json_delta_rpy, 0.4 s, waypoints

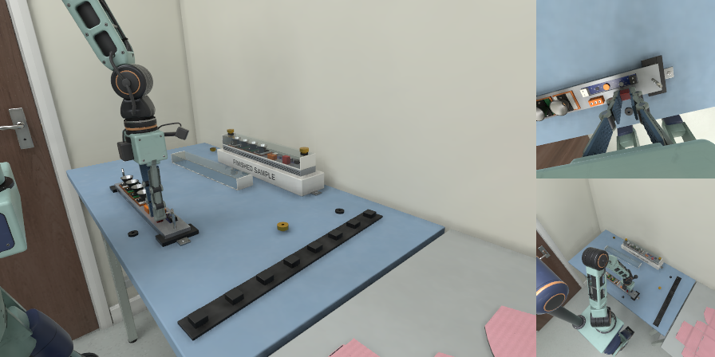R 335 45 47, 1 0 -100, 0 -100 0, 19. Base. Camera 135 -650 355, 56 75 -34, 79 -61 -4

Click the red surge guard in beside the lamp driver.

{"arm": {"position": {"x": 0.1, "y": -0.1, "z": -4.8}, "rotation": {"roll": 0.2, "pitch": 0.2, "yaw": -0.1}, "grip": 0.06}, "base": {"forward": 0.0, "left": 0.1, "turn_left": 0.0}}
